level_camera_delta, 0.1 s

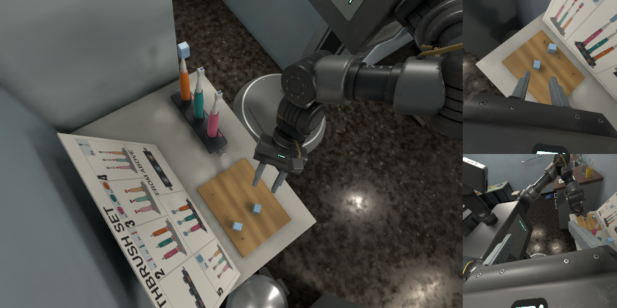R 77 212 689, 68 35 -64, -69 4 -72, 110. L 160 615 149, -18 82 -54, -95 0 32, 39. Base. Camera 1500, 11 93 34, 99 -12 0

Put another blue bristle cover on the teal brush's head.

R500500500 L498513473500496500500 B500500500
